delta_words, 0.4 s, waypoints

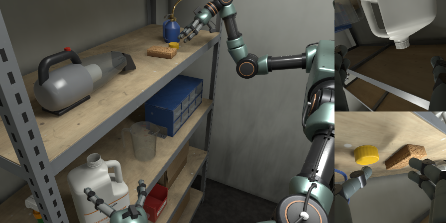R 66 308 1118, -73 63 -27, 19 -19 -96, 57, tips 0 -38 145, 12 37 146, -12 36 147. L -141 551 489, -43 4 90, -86 -31 -40, 126, tips 0 75 145, 12 -74 146, -12 -74 146. Camera 1741, 0 52 85, 100 0 0

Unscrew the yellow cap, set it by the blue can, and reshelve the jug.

R right 59 down 4 near 31 ccw 8 tipleft 10 open 1t500500500i500500500m500500500 L right 0 tipaway 0t500500500i500500500m500501500
